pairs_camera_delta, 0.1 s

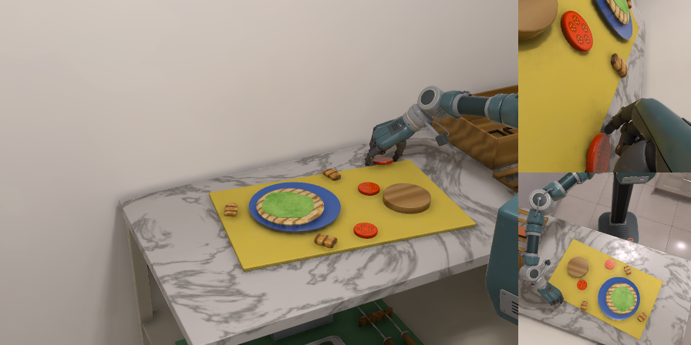R 337 -34 1888, -11 61 79, -96 15 -25, 44, tips 13 6 124, 14 88 126, 6 44 74, -9 40 66, -21 39 60. Base. Camera 920, -1 -87 -49

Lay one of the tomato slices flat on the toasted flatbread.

position x=+3 y=+3 z=+1 rotation rx=-0.2 ry=+0.0 rz=+0.0 grip=+4 thumb thumb_x=+2 thumb_y=-4 thumb_z=+0 index index_x=+1 index_y=+0 index_z=+0 middle middle_x=+0 middle_y=+0 middle_z=+0 ring ring_x=+0 ring_y=+0 ring_z=+0 little little_x=+0 little_y=+0 little_z=+0 | base forward=+0 left=+0 turn_left=+0.0
